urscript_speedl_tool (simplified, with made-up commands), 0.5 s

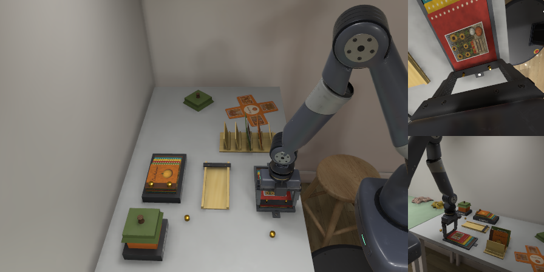R 184 832 633, 0 100 0, 100 0 -7, 98. Base. Camera 869, -3 66 75, 100 5 0

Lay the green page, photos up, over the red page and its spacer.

speedl(in_tool([0.001, 0.001, 0.002, 0.00, 0.00, 0.00]), a=5)
rq_move(0)
set_base([0.000, 0.000, 0.000])
